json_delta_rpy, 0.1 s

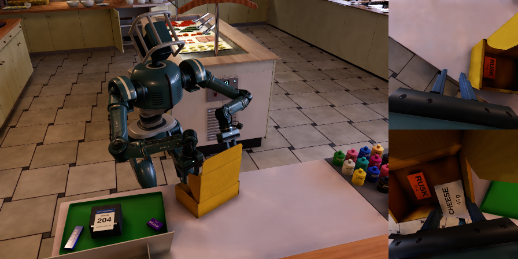R 483 -131 882, 0 -1 -100, 1 -100 1, 56. L 464 147 880, 50 -8 -86, -4 -100 7, 30. Base. Camera 1406 -795 1790, -69 52 -50, 61 79 -2

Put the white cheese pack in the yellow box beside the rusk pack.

{"right": {"position": {"x": 7.7, "y": 5.1, "z": -18.5}, "grip": 0.48}}
